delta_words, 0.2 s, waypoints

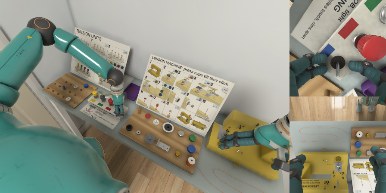R 339 411 142, 0 100 0, -90 0 44, 126, tips 0 -75 146, 12 74 147, -12 74 147. L -104 633 448, 0 100 0, -18 0 98, 36, tips 0 28 130, 12 -26 130, -12 -26 130. Base. Camera 656, 4 75 66, 100 -6 0

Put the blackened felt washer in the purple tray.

R right 0 L left 1 close 3t500496500i500502500m500502500
